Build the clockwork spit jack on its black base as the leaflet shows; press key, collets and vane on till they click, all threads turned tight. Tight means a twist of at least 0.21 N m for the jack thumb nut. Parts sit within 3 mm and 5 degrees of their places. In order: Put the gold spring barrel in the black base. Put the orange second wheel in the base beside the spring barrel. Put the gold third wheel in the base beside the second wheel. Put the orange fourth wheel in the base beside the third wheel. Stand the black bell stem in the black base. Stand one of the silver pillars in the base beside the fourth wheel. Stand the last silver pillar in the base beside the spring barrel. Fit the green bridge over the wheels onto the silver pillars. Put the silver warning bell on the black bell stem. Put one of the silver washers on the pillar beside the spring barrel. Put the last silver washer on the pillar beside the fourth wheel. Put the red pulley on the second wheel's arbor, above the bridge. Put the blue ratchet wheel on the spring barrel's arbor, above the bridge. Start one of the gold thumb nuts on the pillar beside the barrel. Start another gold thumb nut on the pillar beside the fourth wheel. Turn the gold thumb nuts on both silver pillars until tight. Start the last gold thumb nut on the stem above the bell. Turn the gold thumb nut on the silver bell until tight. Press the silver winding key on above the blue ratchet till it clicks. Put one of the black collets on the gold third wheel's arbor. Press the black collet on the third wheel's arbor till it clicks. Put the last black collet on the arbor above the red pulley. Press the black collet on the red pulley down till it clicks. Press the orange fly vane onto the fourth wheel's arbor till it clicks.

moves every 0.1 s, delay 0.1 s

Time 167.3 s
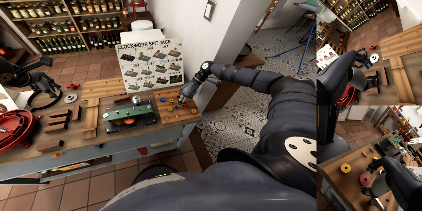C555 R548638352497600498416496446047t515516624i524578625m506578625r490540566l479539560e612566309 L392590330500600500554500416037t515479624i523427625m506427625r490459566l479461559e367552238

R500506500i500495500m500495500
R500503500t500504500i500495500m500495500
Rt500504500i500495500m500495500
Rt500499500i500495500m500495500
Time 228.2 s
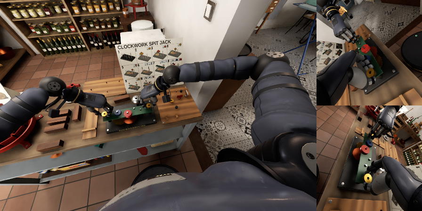C555 R492621334501600501401501514022t514528624i524564625m506565625r490543556l478542551e594558323 L435621321501600501400501493022t516472624i524435625m506435624r490458556l478458551e375575253

R500501500500542500500t503515496i499493498m499494498 L501500500500538501500
R500500500500548500500t504516496i499492498 L501500500500543501500e520494536
R500500501500552500500m500493498 L501500500500547501500
R500500501500555500500 L501500500500550501500e525491536
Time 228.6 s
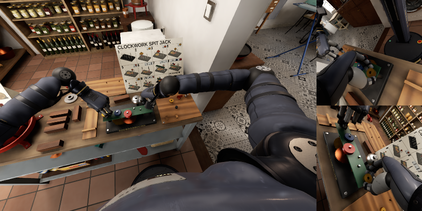C555 R492621334500600500427500569021t514528624i524564625m506565625r490543556l478542551e591569323 L435621321501600501412500547021t516472624i523435625m507435624r490457556l478458551e382574266

R500500501500544499500t502508498i499496499m500497499 L501500500499540501500t499493498i500503499m500503499e520488528
R500500500500523499500t499500500i500501500m499500500 L501500500499520501500t500501500i500501500m500501500
R500500500500495499500t500499500i500502500m499502500 L501500500500495501500t500502500i500499500m500499500e496490499
R500501500500467499500t500498500i500503500m500503500 L500500499500471501500t499503500i500498500m500497500
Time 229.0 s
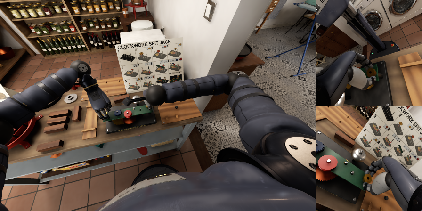C555 R492621334499600500478500598022t514527624i524564625m506565625r490543556l478542551e577576326 L436621321501600500448501585023t517472624i524434625m507435625r490457556l478458551e390570276

R501500500500451499500t500498500i500504500m500504500 L500500499500456501500
R501500500500447499500i500503500e537477491 L500500499499453500500t500501500
R500500500500449500500t500499500i500503500r500499502l500499501e527474494 L499500499500456499500
R500500500500455501500r500498504l500499503 L499500499500461500500i500501500
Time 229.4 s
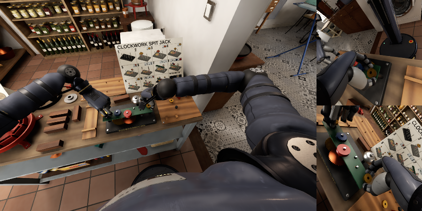C555 R492621334501600500426501567029t514525624i524568625m506569625r490543556l478542551e590569323 L436621321500600500411500546028t516475624i524432625m507432625r490457556l478458551e381569266

R500500500499460501500t501499500i500501500m501501500r500499503l500499503 L500500499500464500500i499500500r500500501l500500501
R501500501499462500500r500499506l501499505 L500500500500465500500t500501500i500499500m500499500r500500503l500501504
R500500502500462500500r500499505l500499503 L500500500500466500500
R499499501500461501500r500500504l500500503 L500500500500466500500r500501502l501502502
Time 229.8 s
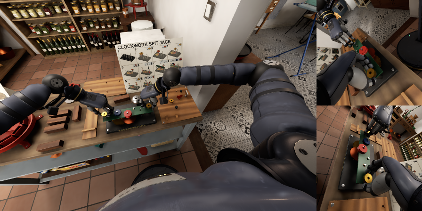C555 R492621334501600500401501511031t514524624i524570625m506570625r490541560l478540555e594562323 L435621321500600500400500491028t516475624i523432625m507432625r490458557l478459552e374569254

R499499500500459501500r500500502l500500502 L500500499500465499500r500500502l501502503
R500500499500457501500r500500502 L500500499500462499500t499500500i500499500r500500502
R500500499500456500500 L500500499500461500500r500500502
R500500499500454500500l501500501 L501500500500460500500m500499500r500500502l500500502e498507488
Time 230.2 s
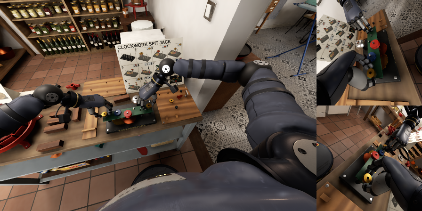C555 R492621334500600500412500453031t515524624i524570625m506570625r490541564l478540558e587565326 L435621321500600500419500442030t516476624i524431625m507431625r490458560l479461556e370568244

R500500500500453500500t500501500i500499500m500499500r500500501l501499501 L501500500500459500500i500499500m500500501r500502505l500500503e503522492
R500500501500451500500t500505500i500495500m500495500 L499501500500456500500t500496500i500503500m500504500r500502505e508529499
R500500500500448500500 L499500501500452500500
R500500500500459499500t500505500i500494500m500495500 L499499501501462500500t500496500i500503501m500505500
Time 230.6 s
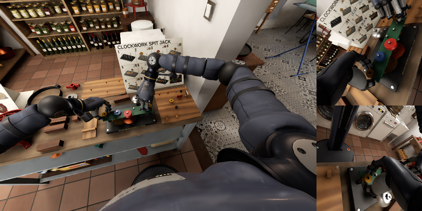C555 R492621334499600500463500407029t515525624i524569626m506569625r490540566l479539559e570566330 L436621321500600500467500406030t515476624i524431625m507431625r490460565l479461559e371575241

R500500500501480499500t500503499i500499499m500499499 L500499501501482501500t500501500i500503500m499500500
Rt500510497i499496498m500497498r500500498l500501499 Li500504500m500499500
Rt501515496i499493498m500495498r500500497l500500497 Lt501495499i499501500m500502499
Rt501512497i499495499m500496499l501500497 Lt501488497i499503499m500506498r500499498l500499498
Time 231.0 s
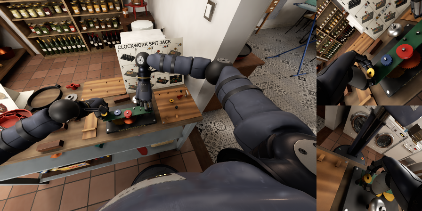C555 R492621334500600500499500400024t515527624i524566625m506565625r490540566l479539559e560566331 L436621321500600501500501400026t515475624i524435625m506434625r490460566l479461559e374579244

Ri499494499r500500497l501500497 Lt501487497i499503499r500500497l501500497
Rr500500497l501501498 Lt501490498l501499497
Rl500500498 L501500500t501489498i500504499r500500497l501499497
Rr500500497l500500498 Lr500500497
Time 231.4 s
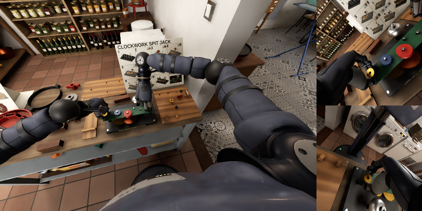C555 R492621334500600500499500400022t515528624i524565625m506565625r490540562l479539555e560566331 L436621321499600501500501400023t515473624i523435625m506435625r490460563l479461557e374579244

Lt501488497i499505499m500506498l500500498
Rr500500497l500501498 Lt501487497r500500497l500500498
Lt501486496i499506498m500507498l500500498
R500500500500505500500 L501500500500505500500t501485496r500499497l500499498
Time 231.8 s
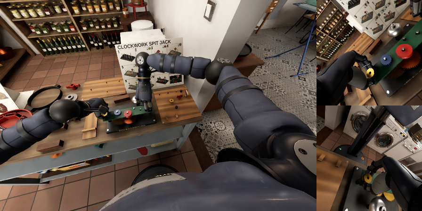C555 R492621334500600500499500400022t515528624i524565625m506565625r491540559l479540553e560566331 L436621321499600501500501400022t515473624i523436625m506435625r491460560l479460554e374579244

R500500500500525500500r499501498l500501499e522500498 L501501499499523500500l500499498
R501500500500545500500 L500501499499540500500r499499498
R501500500500550501500t501512497m499496498l500501499 L501500499500544499500t501484495i499506498m499508497l500499499
R501500500500548501500r500502499l500501499e544499490 L501500500501543499500r499499499e495486499
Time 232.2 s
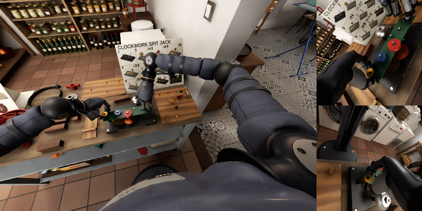C555 R492621334500600500456500410022t514528624i524565625m507565625r490541557l478541552e569567330 L436621321499600500461499408022t515472624i523436625m506435625r490459557l479459552e371575241

R500500500500547500500t502513496i499493498m500494498 L500500500500542500500
R500500500500547500500t502515496m500494498 L500500500500542500500r500498499
R500500500500545501500t502511497i499495498m500496499 L500500500500541500500
R500500500500542501500t502512497i499494498e523488492 L501500500500539499500
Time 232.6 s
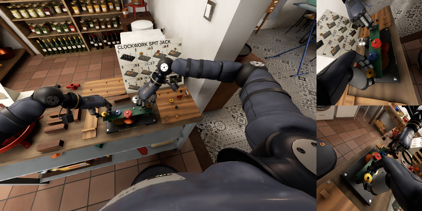C555 R492621334500600500409501459022t514528624i524565625m506565625r490543556l478542551e586566326 L435621321500600500415500447021t515472624i523436624m505436625r490458556l478458551e371572243

R500500500500540500500t502511498i499495499 L501500500500536500500
R500500500499539500500e512500494 L501500500500535500500
R500500500499539500500 L501500500500535500500
R500501500500539500500t503513496i499494498m500495498 L501500500500535500500
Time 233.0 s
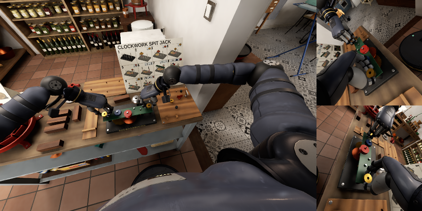C555 R492621334500600500401500517022t514528624i524565625m506565625r490543556l478542551e594563323 L436621321500600500400500498021t515472624i523436624m505436625r490457556l478458551e375574253

R500501500500541500500t503515496i499493498m500494498 L501500500500537501500
R499500500500545500500t503516495i499492498m500493498 L501500500500541501500e519494534
R499500501500549500500 L501500500500544501500t499484496
R500500501500553500500t504516495 L501500500500547501500e524493535
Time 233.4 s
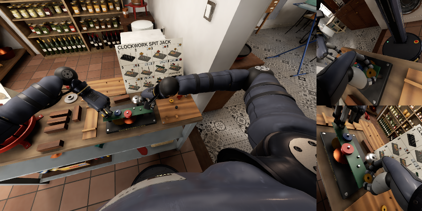C555 R492621334500600500430500572022t514528624i524565625m506565625r490543556l478542551e592568323 L435621321501600501415500552021t516472624i523436624m505436625r490457556l478458551e382574265

R500500500500549499500t503511497i499495498m500496498 L501500500500544501500t499489497i500504499m500504498e521490529
R499500500501530499500t500503500i500499500m500499500 L501500500499527501500t500497499i500501500m500501500
R500500500501504499500t500499500i500501500m500501500 L501500500499504501500t500501500i500499500m500499500
R500500500500474499500t500498500i500503500m500503500e523487497 L501500499500477501500t499503500i499498500m500498500
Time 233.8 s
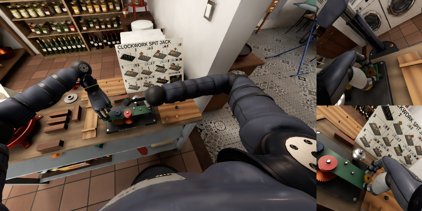C555 R492621334499600501477499597023t513527624i524565625m506565625r490543556l478542551e577575326 L436621321501600500449501586023t517473624i524435625m505436625r490457556l478458551e390570276

R500501500499454499500t501498500i500504500m500504500 L500500499500459500500m500497500e478502473
R501500500500449499500m500503500 L499500499500454500500
R501500500500450500500m500501500e529478492 L499500499500455500500
R501500501500455500500r500498503l500499501 L500500500500460500500
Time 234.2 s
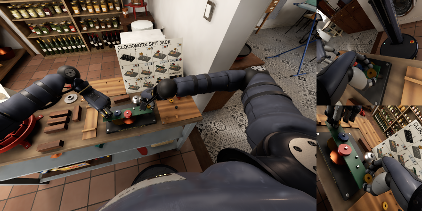C555 R492621334501600500424500565029t514525624i524569625m506569625r490543556l478542551e589569324 L436621321500600500411500545028t515476624i523433625m505433625r490457556l478458551e383571268

R501499501500460501500t501499500i500501500m500501500r500498506l501498505 L500501500500464500500
R500500501499462501500r500499504l500498504 L500500500500466500500m500498500r500501501l500501501e485496473
R500500502499463500500r500500503l501498506 L499500499500467500500
R500499501500463500500r500500502 L499500499500467500500m500499500
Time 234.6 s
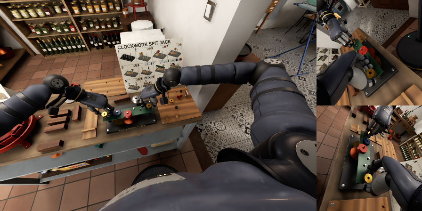C555 R492621334500600500401500511031t514524624i524570625m506570625r490541561l478540555e594561323 L436621321500600500400500492029t515476624i523433625m505432625r490458557l478459552e375571255

R500499500500462501500l501500504 L500500499500466500500
R500500500500460501500r500500502l500500502e480522505 L500500500501464500500i501499500r500501504l500500502
R500500500500457500500r500500502 L500500500500462500500i501498500m501499500l501502503
R500501499500455500500r500500502l500500501 L501500499500460499500l501503503
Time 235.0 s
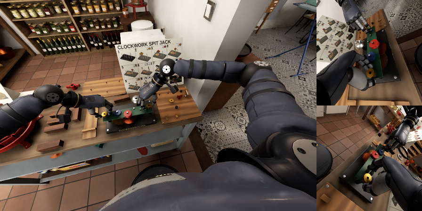C555 R492621334500600500411500455031t515524624i524570625m506570625r490541563l479539559e588565325 L435621321499600500418500443029t515476624i523433625m505431625r490459559l478459553e371569245

R499500500500453500500r500500502 L501500499500459499500t500501500r500500502l501502503e501515489
R499500500500452500500t500505500i500496500m500496500 L500500500500458500500t500497500i500502500m500504500r500501505l500500505e506531493
R499499500501450500500i500495500m500495500 L499501500500454500500t500496500i500503500
R500500500501450500500t500505500 L499500501500454500500m500504500
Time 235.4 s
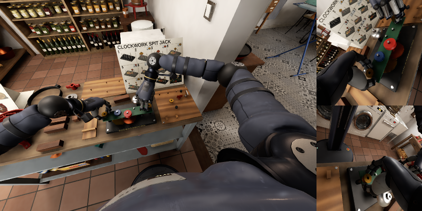C555 R492621334499600500461499408027t515526624i524568625m506568625r490541565l479539560e573568329 L436621321500600500465500406028t516475624i524432625m506432625r490460564l479461558e371574240

R501500500500467500500t500501500 L500499501501470500500t499497500i500503500m500499500
R501500500500488499500t501507498i499497499m500499499l500500499 L500499501t500501500i500503501m500499500
Rt501513496i499495498m500496498r500500497l501500497 L500499500500498501500i500501501m500501500
Lt500493499i499501500m500504499l501500499
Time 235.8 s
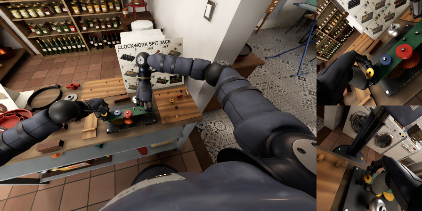C555 R492621334500600499499499400023t515527624i524565625m506565625r490541565l478539559e560568331 L436621321500600501500501400026t515474624i524435626m506432625r490460566l478461560e374580244

R500500500t501512497i499495499 Lt501486497i499504498m500507498r500500497l501500497
R500500500501503500500t502516496i499493498m500494498r500500497l501500497 L500500500499503500500t502480494i499507497m500509496
R500500500501521500500t502522493i499489497m500491497e519498499 L500500500499519500500t502475491i499511496m499512495r500500497
R500500500500540500500r500500497 L500500500500535500500r500500497l501500497
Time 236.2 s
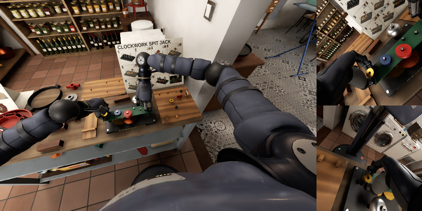C555 R492621334500600500494500400021t515529624i524565625m506565624r490541561l479539556e561568331 L436621321500600500495500400021t516471624i524436625m506435625r490460563l479461557e374580244

R500500499500548500500t502520493i498490497r500500497l500500498 L500500500501542500500t501475491i498511496m499513495
R500500500500549501500t502519494m499492497l500500498e546501490 L500500501500543500500r500500497
R500500500500549501500t503522492i498490497m499491496r500501497 L499500501500543500500i498510497r500500497l500500498
R500500500500549500500t503524492i498489497l500501498 L499500501501543499500t500475491l500500498
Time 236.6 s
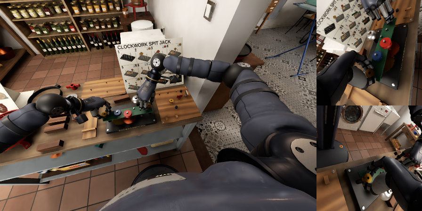C555 R492621334500600501430500428021t514529624i524565625m506564624r490540558l479539553e577568328 L436621321499600500439499421020t517471624i523437624m505436624r490460560l479461555e370574240

R500500500499547500500 L500500501500541499500t498475491r500499498l500499498
R499500500499543501500t504523492r499501499e526490491 L500500501500538499500
R499500500500541501500 L501500501500537500500
R499500500500540500500t506525491m500490496r499501499l500501500e514507492 L501500501500536500500t496475491m501511496r499499499l500499499
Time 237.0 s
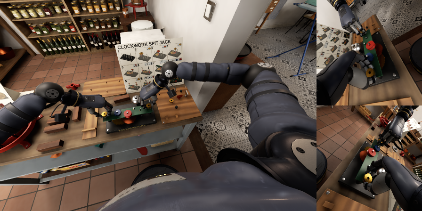C555 R492621334500600500401500487020t513529624i524564625m506565624r490542557l479540551e591565324 L435621321500600500405500468020t518471624i523436625m505436624r491460558l479460552e372574247

R499500500500540500500i498489496r500501499e507527490 L501500501500536500500
R499500501500544500500e498543489 L501500501500538500500
R500500501500549500500t509525491m499489496l500501499e488543492 L501500500499543500500t494475491r500499499l500499499
R500500501500552500500 L501500499499545500500
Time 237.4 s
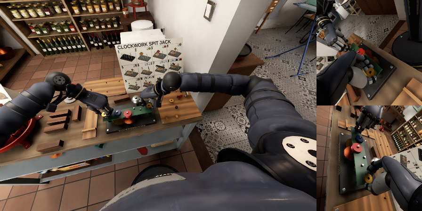C555 R492621334500600500412500547020t509529624i524564625m506565624r490543556l478541551e594574319 L435621321500600501402500522020t519471624i523435625m506437624r490459557l479459552e378576258

R499500501500552500500t512522493i498490497m499490496 L501500498499546500500t495478492i499511497m500507497
R499500500500538500500t506510498i499495499m500496499 L501500498500533500500t497490497i500505499m500503499
R500500500500517499500t501500500i500501500m501501500l500499501 L500500498499515500500t499500500i500501500m500499500r500501501l500501501
R499500499500489498500t501498500i500502500m501504501 L500500498499489501500t498502500i500499500m500497500
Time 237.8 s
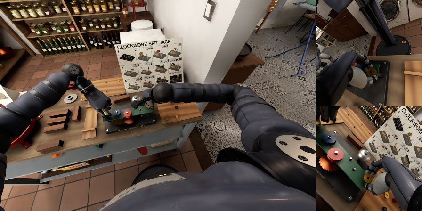C555 R492621334499600500454499589019t507530623i524564625m506563624r490543556l478542551e584585319 L435621321501600501426500568020t521472624i524434625m505438624r490458556l478458551e386575270

R499500499500463498500t508501501m500502501r500498505l501498505 L500500498500464501500t493499500i500501500m501498501r500501505l501502505
R499500499500452499500t509511499i499496500m500496500r500498509l501498507 L500500498500452500500t495487497i500505499m501504499r500500508l501502507e476502463
R500500500500452500500t507521495i498491498m500491497r500499506l501499504e523473500 L500500498500452499500t500477493i499511497m500510497r500500504l501501504
R500500501500460501500t506530490i498487497m500487495r500501500l500501499 L500500499500461499500t505471490i498513496m499513495r500499499l500499499
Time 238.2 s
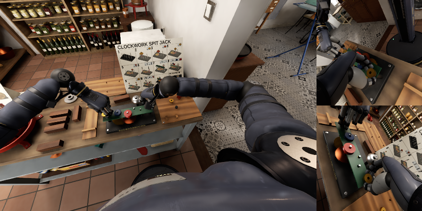C555 R492621334501600501416501554022t513528624i524565625m506565625r490541562l478539556e591581319 L435621321500600500403500522022t514473624i524435625m506436625r490460563l479461557e381576262

R499500500499479501500t502528490i498487496m500489495r500500497l501501498 L500500500500479499500t509471490l501500498
R499499499499493501500t501527490m500491496r500500497l501501498 Lt512471490i498510497r500500497l501499498
Rt499524491i499488496m500493497r500501497l501501498 L501499499500499500500t513473490r500500497l500499498
Rt498523492i499489497m500494498r500501497 Lt513475491i498510497m500510496l500500498
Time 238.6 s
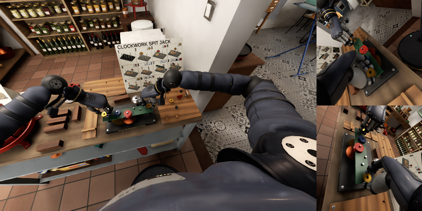C555 R492621334500600500404500529020t515529624i523566625m506562624r490541560l479540554e595575319 L435621321500600500400500496019t512471624i524436625m505438625r490459560l479460555e376576253

Rt498522493l500500498 Lt513477492i498509497m500508496r500499497l500500498
Rt499528489i498486495m500491496r499501498l500500498 Lt514471489i497513496m500511495l500499498
Rt501536484i497482493m499487494 Lt514466485i497516494m500514493
R498500498500505500500l500501499 L501500498500505500500t514465484r499499499
R499499498500518500500t501537483i498481493m500487494 L501500497500517500500t515465484i497517494l500500499
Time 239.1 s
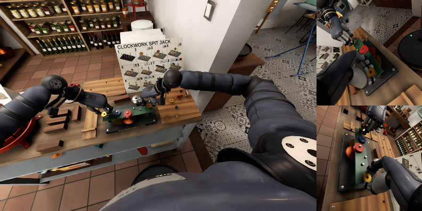C555 R492621334500600500404500529019t514530624i524565625m506562624r490543557l479541551e595575319 L435621321500600501400500495019t514471624i524436625m505439624r490458557l478459552e376576253

R499499498500528500500 L502500497500528500500
R499499499500532500500 L502500497499532500500e514498526
R499499499501534500500t506533486i496484495 L501500496499533500500t510466485m500510495r500499499
R499499499501534500500t509530488i496487496m499487495r500501499 L500500495499534500500t507468486m500508496
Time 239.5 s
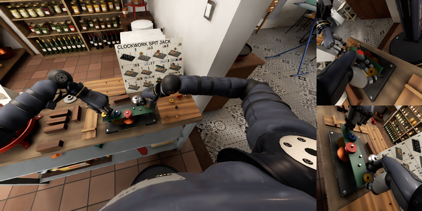C555 R492621334500600499420500559016t506532623i526563624m507563624r490543556l478542551e593578318 L436621322501600501404500529018t522471624i523434625m505442623r490458556l478459551e380576261

R500499499501534499500t512527490i496489496m499488495e474512506 L500500494499534501500t504469487m500506497
R501499500500534499500t514519495i498493498m499491497l500500499 L499500494499534501500t501470488
R500498499500528500500t515518496i498492498 L498499494499529501500t497472489m500502499e511491517
R498498497500515500500t515516496i498490497m499496498 L497499494499516501500t494474490i498518494e504490509
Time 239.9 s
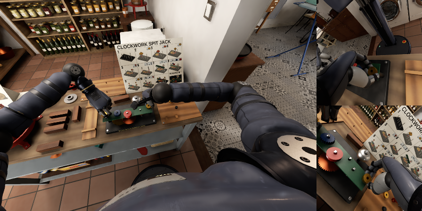C555 R492622334500600500463500593011t503535622i524563625m507560624r490543556l478542551e580585320 L436622322501600500433500574014t531469623i523434625m505445622r490457556l478459551e389574273

Rt513517495i498490497m499494498 Lt492475491i499517494m501501500e500495502
R495498496t512514497i498491498m499497499 Lt491476492m501500500
Rt511512497i498492498m500498500l500500501 L497499496500501500500i499516495
R499499498500500500500t511512498 L498500498500500500500t490476492i499515495
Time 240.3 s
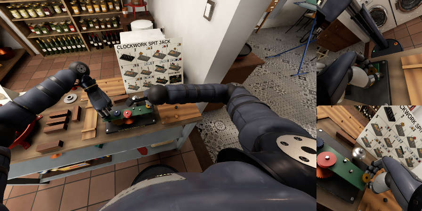C555 R492621334500600500471500596009t505536622i524564625m506557623r490544556l478542550e579586321 L436622321500600500439500579015t531469623i523434625m505445622r490457556l478459551e389573274

Lt489476491
Rm500498499l501500500
Rt510512497i499491498 Lt488476491
R499499499500500500500 L499500499500500500500
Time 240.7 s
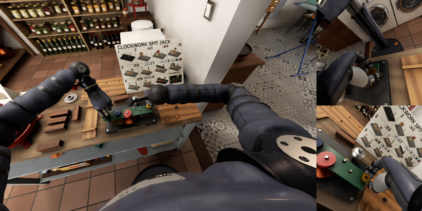C555 R493621335500600500472500596009t506536623i524564626m506557623r490544556l478542551e579586321 L436622322500600500438500579015t530469624i523434625m505444623r490457556l478459551e389573274

hold
Lt487477491
R498500499
R500500500500500500500 L500500500500500500500t486477491
hold
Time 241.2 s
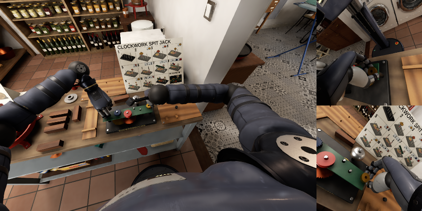C555 R493621335500600500472500596008t507536623i525564626m506556623r490544556l478542551e580586321 L436622322500600501438500578016t529469624i523433626m505443623r490457556l478459551e389573275

Lt485477491
Rt508513496i498490497m500499500
Lt490479492i499515495m501502499
Rt508509498i498492498m500501501r500499501l500499501 Lt494490498i500507499m500501500
Rt508498500i499499499m500509502r500498504l501499504 Lt500501500i500499500m500499500
Rt507488501i499506499m500515502r500498506l500499505 Lt500502500i500498500m500498500
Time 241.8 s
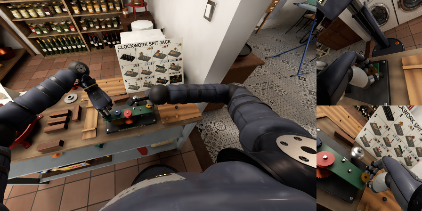C555 R494621335500600501473500596007t508537623i525564626m506555623r490543556l478542551e580586321 L436622323501600501437500578017t529469624i524433626m505443623r490457556l478459551e389573275

Rt507486501i499507499m500514502r500498508l501498505 Lt499503500i499497500m500496500
Rt507486501i499508500m500509501l500499503 L499500499t498503500i500496500m500495501
Rt504491500i500504500r500499504 Lt493507500i500495499m500489501r500501502l500501501
Rt501498500i500501500l500500502 Lt490506501i500498500m501488502r500502506l501502505
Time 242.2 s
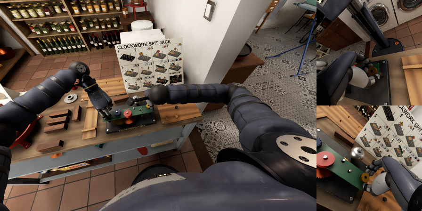C555 R494621335500600500473500596032t515524624i524571625m506570625r490541564l478540557e580586321 L436622322501600501438500578023t529473624i523430626m505439623r490457556l478459551e389573275

Rt499501500 Lt490504501i500501500r500501504l500501504
Rr500500501 Lt492501500m501497501r500503505l501501503
Rl501500501 Lr500502504l500500502
hold
